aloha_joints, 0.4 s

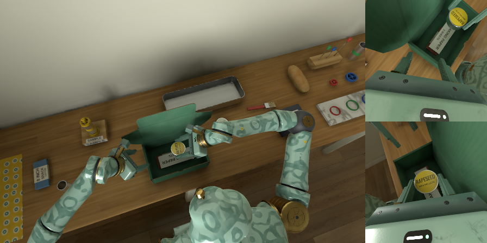R joints 127 36 -90 121 -97 54 1, 479 29 120, 19 69 -70, 97 -26 0, 58. L joints 140 68 -98 125 -86 77 -30, 483 189 128, 24 -53 -82, -91 -42 0, 66. Torso joints 149. Base. Camera 204 109 962, 41 -14 -90, -31 -95 0
[2.442, 1.190, -1.713, 2.175, -1.493, 1.349, -0.523, 0.60, 2.220, 0.624, -1.575, 2.119, -1.694, 0.944, 0.015, 0.52, 0.149, 0.000, 0.000, 0.000]

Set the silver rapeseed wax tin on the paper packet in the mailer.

[2.442, 1.190, -1.712, 2.175, -1.491, 1.348, -0.523, 0.60, 2.158, 0.455, -1.543, 1.927, -1.592, 0.943, -0.197, 0.51, 0.149, 0.000, 0.000, 0.000]
